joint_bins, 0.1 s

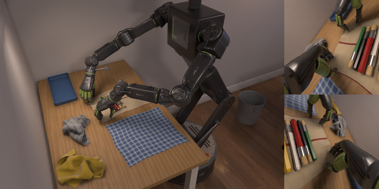R joints 54 28 -61 59 79 -49 -35, 608 -153 801, 1 1 -100, 63 78 1, 37, tips 15 20 124, 21 73 125, 4 73 125, -13 73 122, -27 76 109. L joints 48 19 -62 75 36 -54 22, 579 40 804, 0 -1 -100, -88 47 -1, 37, tips 15 -21 124, 21 -73 126, 4 -73 125, -12 -73 122, -27 -75 109. Torso joints 451. Base. Camera 771 1011 1672, -31 -73 -60, -91 42 -4

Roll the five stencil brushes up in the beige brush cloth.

127 128 128 129 128 128 128 99 128 128 128 128 128 128 128 128 128 128 128 128 128 128 128 128 128 128 128 128 129 128 99 128 128 128 128 128 128 128 128 128 128 128 128 128 128 128 128 128 128 128
